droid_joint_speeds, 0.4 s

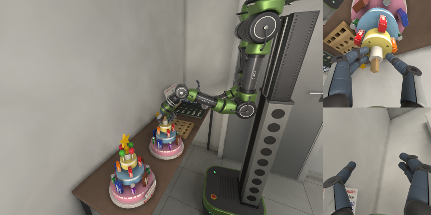R joints -5 -15 75 17 59 20, 444 -289 1116, 35 -47 81, -93 -27 25, 100, tips 0 -59 146, 12 58 147, -12 58 147. L joints 12 -6 118 -7 -68 -139, 509 279 1032, 25 -27 -93, 71 71 -1, 38, tips 0 28 146, 12 -27 146, -12 -27 147. Torso joints 785. Base. Camera 230 1056 1514, 32 -85 -42, -94 -34 -5

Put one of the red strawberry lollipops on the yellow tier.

[-0.55, -0.03, 0.18, 0.84, 0.11, -0.05, 0.21, 0.000, 0.000, 0.000, 0.000, 0.000, 0.000, 0.000, 0.000, 0.000, 0.00, 0.00, 0.00, 0.00, 0.00, 0.00, 0.70, 0.000, 0.000, 0.000, 0.000, 0.000, 0.000, 0.000, 0.000, 0.000, 0.000, 0.000, 0.000, 0.000]
